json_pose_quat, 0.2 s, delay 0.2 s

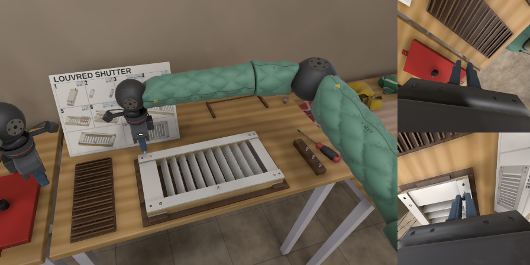R 741 202 111, -1 -1 -100, 100 -1 -1, 10. L 648 482 162, 0 0 -100, -92 -38 0, 14. Base. Camera 139 194 736, 68 -21 -70, -29 -96 1
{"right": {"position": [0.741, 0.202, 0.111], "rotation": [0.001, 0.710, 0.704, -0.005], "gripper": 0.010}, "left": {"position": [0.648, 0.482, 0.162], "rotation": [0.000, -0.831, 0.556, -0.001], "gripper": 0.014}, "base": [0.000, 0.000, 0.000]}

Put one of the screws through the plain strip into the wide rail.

{"right": {"position": [0.743, 0.216, 0.099], "rotation": [0.001, 0.710, 0.704, -0.003], "gripper": 0.000}, "left": {"position": [0.648, 0.481, 0.162]}}
